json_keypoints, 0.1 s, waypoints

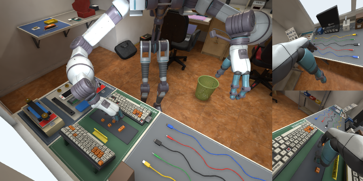R 685 -368 38, -11 4 -99, 50 87 -2, 6, tips 24 40 133, 26 78 136, 9 55 93. L 731 162 291, 0 0 -100, -100 0 0, 119, tips 21 14 152, 30 -130 154, 6 -130 154. Base. Camera 1177 -274 722, -71 5 -70, 8 100 -1
{"right": {"points": [698.2, -373.3, 156.9, 678.7, -379.5, 37.9, 691.9, -356.8, 37.4], "thumb": [24.2, 39.6, 132.8], "index": [26.1, 78.0, 135.8], "middle": [8.9, 54.6, 92.9]}, "left": {"points": [730.6, 161.8, 410.6, 661.2, 161.9, 290.6, 800.2, 161.9, 290.7], "thumb": [21.4, 13.5, 151.9], "index": [29.9, -129.6, 153.6], "middle": [5.8, -130.1, 154.5]}, "base": [0.0, 0.0, 0.000]}

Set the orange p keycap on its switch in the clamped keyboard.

{"right": {"points": [698.9, -384.9, 138.7, 680.5, -390.3, 19.4, 693.4, -366.4, 19.4], "thumb": [24.4, 39.3, 133.6], "index": [26.1, 77.9, 136.1], "middle": [8.9, 54.6, 92.2]}, "left": {"points": [730.8, 161.7, 409.9, 661.3, 161.7, 289.9, 800.3, 161.7, 289.9]}, "base": [0.5, 0.5, -0.001]}
